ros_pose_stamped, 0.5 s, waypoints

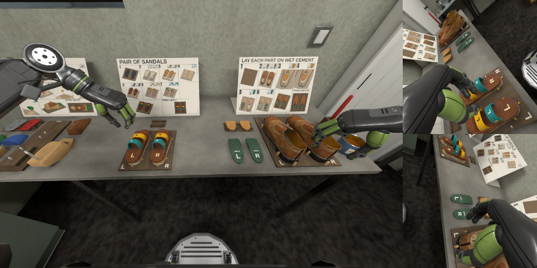R 324 -357 1105, 1 1 -100, 58 82 1, 61, tips 15 8 124, 24 85 125, 7 85 125, -10 40 66, -22 40 59. L 447 271 1084, 1 0 -100, -4 100 0, 17, tips 15 -31 124, 24 -63 125, 6 -62 125, -9 -40 66, -21 -39 59. Base. Head 0 46. Camera 102 -1 1392, 69 0 -72, 0 -100 0
right_pose: {position: {x: 0.3236, y: -0.3570, z: 1.1051}, orientation: {x: 0.302, y: 0.953, z: 0.005, w: 0.005}}
right_gripper: {position: 0.0612}
right_thumb: {thumb_x: 0.0154, thumb_y: 0.0084, thumb_z: 0.1240}
right_index: {index_x: 0.0237, index_y: 0.0845, index_z: 0.1252}
right_middle: {middle_x: 0.0066, middle_y: 0.0847, middle_z: 0.1248}
right_ring: {ring_x: -0.0098, ring_y: 0.0399, ring_z: 0.0664}
right_little: {little_x: -0.0216, little_y: 0.0395, little_z: 0.0593}
left_pose: {position: {x: 0.4474, y: 0.2707, z: 1.0836}, orientation: {x: -0.021, y: 1.000, z: -0.001, w: 0.003}}
left_gripper: {position: 0.0170}
left_thumb: {thumb_x: 0.0150, thumb_y: -0.0305, thumb_z: 0.1245}
left_index: {index_x: 0.0241, index_y: -0.0628, index_z: 0.1249}
left_middle: {middle_x: 0.0058, middle_y: -0.0623, middle_z: 0.1251}
left_ring: {ring_x: -0.0095, ring_y: -0.0402, ring_z: 0.0658}
left_little: {little_x: -0.0212, little_y: -0.0388, little_z: 0.0590}
base: {forward: 0.0000, left: 0.0000, turn_left: 0.000}
head: {pan: -0.001, tilt: 0.803}

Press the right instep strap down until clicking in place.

right_pose: {position: {x: 0.3236, y: -0.3571, z: 1.1049}, orientation: {x: 0.297, y: 0.955, z: 0.004, w: 0.006}}
right_gripper: {position: 0.0614}
right_thumb: {thumb_x: 0.0155, thumb_y: 0.0079, thumb_z: 0.1239}
right_index: {index_x: 0.0237, index_y: 0.0846, index_z: 0.1252}
right_middle: {middle_x: 0.0065, middle_y: 0.0853, middle_z: 0.1248}
right_ring: {ring_x: -0.0099, ring_y: 0.0399, ring_z: 0.0664}
right_little: {little_x: -0.0214, little_y: 0.0395, little_z: 0.0594}
left_pose: {position: {x: 0.4404, y: 0.3087, z: 1.0875}, orientation: {x: -0.017, y: 1.000, z: 0.001, w: 0.001}}
left_thumb: {thumb_x: 0.0151, thumb_y: -0.0305, thumb_z: 0.1239}
left_middle: {middle_x: 0.0058, middle_y: -0.0624, middle_z: 0.1251}
left_ring: {ring_x: -0.0095, ring_y: -0.0401, ring_z: 0.0654}
left_little: {little_x: -0.0214, little_y: -0.0390, little_z: 0.0591}
base: {forward: -0.0005, left: 0.0005, turn_left: 0.001}
